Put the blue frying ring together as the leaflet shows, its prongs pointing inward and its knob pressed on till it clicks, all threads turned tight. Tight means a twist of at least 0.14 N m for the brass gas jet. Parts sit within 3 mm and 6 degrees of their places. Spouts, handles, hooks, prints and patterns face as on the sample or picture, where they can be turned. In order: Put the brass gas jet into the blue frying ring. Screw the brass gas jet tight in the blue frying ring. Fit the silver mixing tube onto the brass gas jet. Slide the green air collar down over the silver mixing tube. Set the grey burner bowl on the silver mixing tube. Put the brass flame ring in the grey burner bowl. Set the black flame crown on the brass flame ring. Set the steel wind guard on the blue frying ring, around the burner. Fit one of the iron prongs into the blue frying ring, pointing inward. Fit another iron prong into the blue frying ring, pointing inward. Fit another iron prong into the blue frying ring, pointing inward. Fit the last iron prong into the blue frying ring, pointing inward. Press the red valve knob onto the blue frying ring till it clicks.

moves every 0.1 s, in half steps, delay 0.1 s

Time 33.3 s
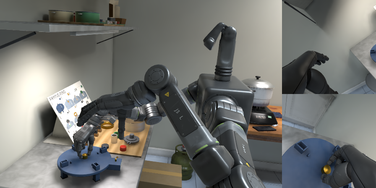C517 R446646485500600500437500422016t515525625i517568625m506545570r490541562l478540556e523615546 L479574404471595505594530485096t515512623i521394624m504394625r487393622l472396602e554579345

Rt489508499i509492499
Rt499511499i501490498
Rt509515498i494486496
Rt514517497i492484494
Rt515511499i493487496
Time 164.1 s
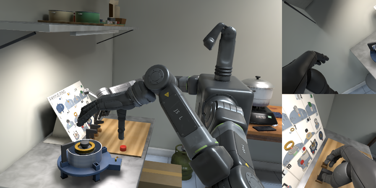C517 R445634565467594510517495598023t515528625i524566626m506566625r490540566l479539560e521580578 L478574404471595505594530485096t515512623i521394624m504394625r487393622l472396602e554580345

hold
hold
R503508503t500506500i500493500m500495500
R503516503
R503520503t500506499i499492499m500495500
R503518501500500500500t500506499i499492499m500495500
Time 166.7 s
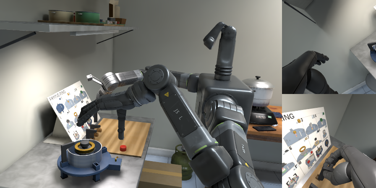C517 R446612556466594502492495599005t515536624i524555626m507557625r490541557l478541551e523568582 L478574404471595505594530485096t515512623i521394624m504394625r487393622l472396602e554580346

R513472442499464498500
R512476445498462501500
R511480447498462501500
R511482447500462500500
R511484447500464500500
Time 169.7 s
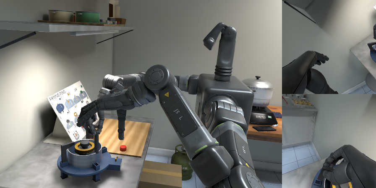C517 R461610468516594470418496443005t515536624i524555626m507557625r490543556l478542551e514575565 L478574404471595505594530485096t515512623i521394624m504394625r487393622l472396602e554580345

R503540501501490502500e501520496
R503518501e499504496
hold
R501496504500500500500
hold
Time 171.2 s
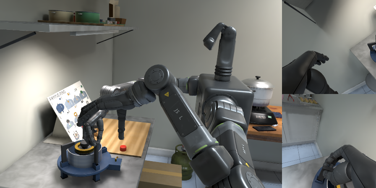C517 R461621468517594470420495440005t515536624i524555626m507557625r490543556l478542551e514580564 L478574404471595505594530485096t515512623i521394624m504394625r487393622l472396602e554580345

R501502504
R503506501
R503508501
R501508502
R501508504
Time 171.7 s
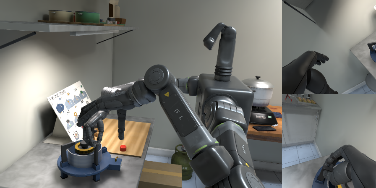C517 R461622468516594469419495441005t515536624i523555626m507557625r490543556l478542551e515581565 L478574404471595505594530485096t515512623i521394624m504394625r487393622l472396602e554580345

R503508503
R503508503
R501508502
R501508502
R501508502
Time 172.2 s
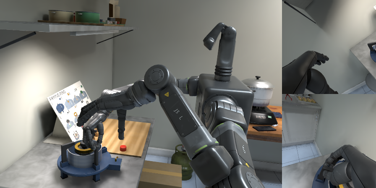C517 R461625468516594469419495441005t515536624i523555626m507557625r490543556l478542551e515583565 L478574404471595505594530485096t515512623i521394624m504394625r487393622l472396602e554580345

R501508502
R503506501
R503502503
R503500503t503517494m499494498
hold
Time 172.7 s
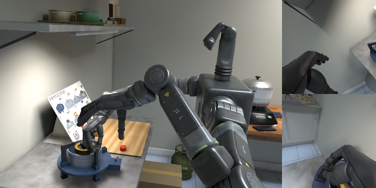C517 R461627468516594469419495441005t515536624i523555626m507557625r490543556l478542551e515585565 L478574404471595505594530485096t515512623i521394624m504394625r487393622l472396602e554580345

hold
Rt501509497i499495498m500497498
Rt501500500i500499500m501500500
Rt500499500i500501500m500501500
Rt500499500i500502500m500502500
Rt500498500i500502500m500502500
Rt500497500i500503500m500503500
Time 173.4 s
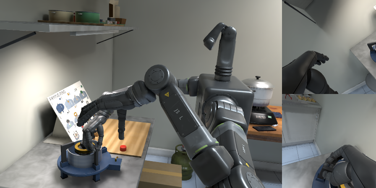C517 R461628469516594470419495441009t515534625i524557626m506558626r490543556l478542551e515585565 L479574404471595505594530485096t515512623i521394624m504394625r487393622l472396602e554580345

Rt500493500i500509500m500507500r500500503l501498502
Rt500495500r500499504l500499503
Ri500505500r500497504l501498506
Rr500498505l500499504
Rr500499505l500500502
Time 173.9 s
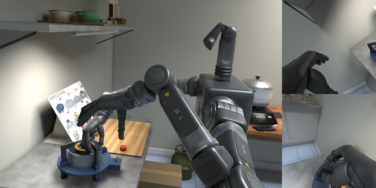C517 R461628469516594470419495441023t515528624i524566626m506566625r490541560l478540554e515585565 L478574404471595505594530485096t515512623i521394624m504394625r487393622l472396602e554580345

Ri500500499r500501503l500500502
R503490501r500500502
R503476501r500500502
R500464511501498504500l501500501
R495462527503496508500
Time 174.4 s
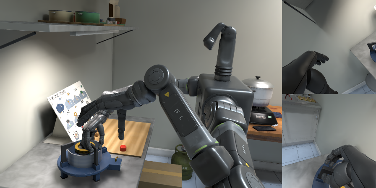C517 R461626468516594469419495441023t515527624i524566625m506566626r490540565l478540558e515584565 L478574404471595505594530485096t515512623i521394624m504394625r487393622l472396602e554580345

R488468545507490513500e507474525
R484482561509484520500l500499501
R482492568511482524500
R484498569511482526500
R485498565514480527500
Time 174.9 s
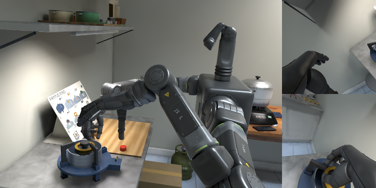C517 R457620481505597477427488433023t515527624i524566625m506566626r490540566l479539560e518579572 L479574404471595505594530485096t515512623i521394624m504394625r487393622l472396602e554580345

R485500560514480527500
R485502560513480525500
R487504564515480524500
R485504565517478524500
R484506567516476522500
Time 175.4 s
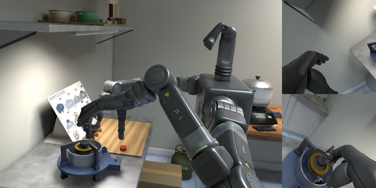C517 R452621498485598489445482419023t515527624i524566625m506566626r490540566l479539560e524580582 L478574404471595505594530485096t515512623i521394624m504394625r487393622l472396602e554580345

R481508572517476519500e516500522
R481510577517474517500e516500520
R478514580517472513500
R476520587516472509500
R477526585513474508500
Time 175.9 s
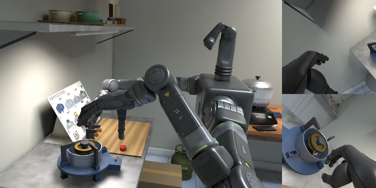C517 R446623518470595498468488406023t515527624i524566625m506566626r490540566l479539560e528581587 L479574404470595505594530485096t515512623i521394624m504394625r487393622l472396602e554580345

R480536575511478507500
R485538554508484504500
R492534531503490503500
R498524513
R501510504
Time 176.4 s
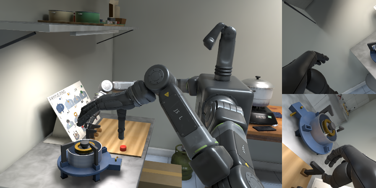C517 R440632534466594500485495401023t515527624i524566625m506566626r490540566l479539560e529587587 L478574404471595505594530485096t515512623i521394624m504394625r487393622l472396602e554580345

hold
hold
R500506500t500503500i500498500m500497500
R500516500t500505500i500496500m500494500
R503522501t500505500
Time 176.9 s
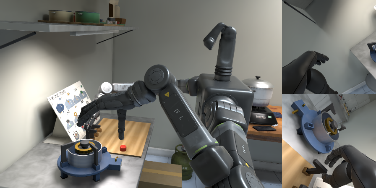C517 R440635535465594500486495401021t515529624i524565625m506564626r490540566l479539560e529588587 L478574404471595505594530485096t515512623i521394624m504394625r487393622l472396602e554580345

R503520501499498498500t500505500i500496500m500494500
R501512502t500505500i500496500m500494500
R501502502500500500500t499505500i500496501m500494500
Rt499500499i500496500m500499499
Rt500499500i500495500
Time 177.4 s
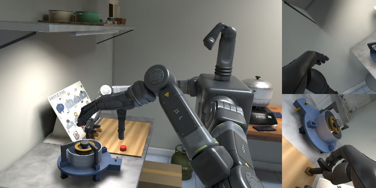C517 R440639534466594500486495401008t515535625i524559626m507557626r490540566l479539560e529590585 L478574404471595505594530485096t515512623i521394624m504394625r487393622l472396602e554580345

Ri500494499
Rt500505499i500499499m500497499
Rt501513496i499498498m499494498r500500498l500501498
Rt502519494i498495498m499492497r500500497l501500497
R503498501t501518493i498492497r500500497l501501497
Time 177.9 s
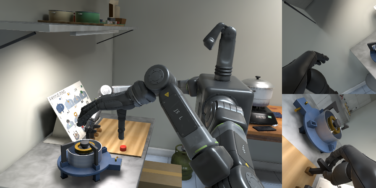C517 R440639535466594500486495401006t515535624i524557625m506556625r490540565l478539558e529590586 L478574404471595505594530485096t515512623i521394624m504394625r487393622l472396602e554580345

Rt501516494m500491496r500500497l501501497
R503496501r500500497
R503482501r500500497l500500498e499484504
R503464501r500500497l500500498
R500450500
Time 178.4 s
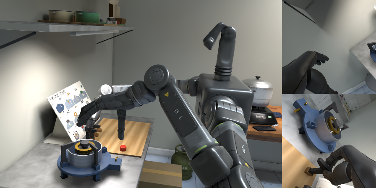C517 R440637534466594500486495401005t516536624i523556625m507556625r490540560l479540554e529589586 L478574404471595505594530485096t515512623i521394624m504394625r487393622l472396602e554580345

R501446496500504500500r500501497l500501498
R496446478500514500500
R492452460500526500500
R488460447500534500500r500501499l500501499
R485468446500536500500
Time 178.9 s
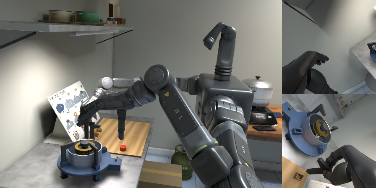C517 R438624529466594505473495404005t516536624i523556625m507555625r490541557l478541552e527582586 L478574404471595505594530485096t515512623i521394624m504394625r487393622l472396602e554580346

R485474446500538500500e479466478
R486478448498538501500r499501499e478466474
R488478447498538501500
R488480447499538498500
R484484444499536498500
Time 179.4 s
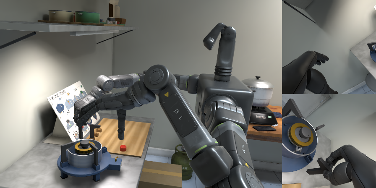C517 R434619514470594516442495419005t516536624i523556625m507555625r490542556l478542551e521574579 L478574404471595505594530485096t515512623i521394624m504394625r487393622l472396602e554580345

R485490446498532501500
R490502459498522501500
R495510474500512500500
R499510490
hold
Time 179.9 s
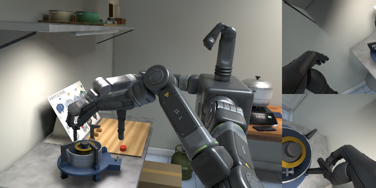C517 R431619503475594522426496433005t516536624i523556625m507555625r489542556l478542551e515572567 L478574404471595505594530485096t515512623i521394624m504394625r487393622l472396602e554580345

R503496503499500503500
hold
hold
R503498501
R503500501500498500500
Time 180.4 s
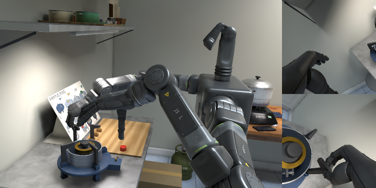C517 R431620503474594521426495433005t516536624i523556625m507555625r489542556l478542551e514572567 L478574404471595505594530485096t515512623i521394624m504394625r487393622l472396602e554580345

R503500501
R501500502499496498500t500516494i499493498m498491495r500501499
R501502502
R503502501500496500500
R503500501500496500500
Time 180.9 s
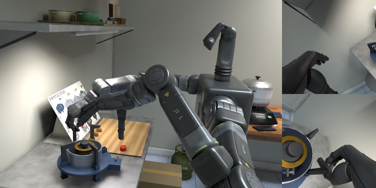C517 R430621503475594521428496431005t515536624i524556625m506555625r490543556l478542551e514573566 L478574404471595505594530485096t515512623i521394624m504394625r487393622l472396602e554580345

R503502501
R503506501
R503508501
R503506501
R503506501
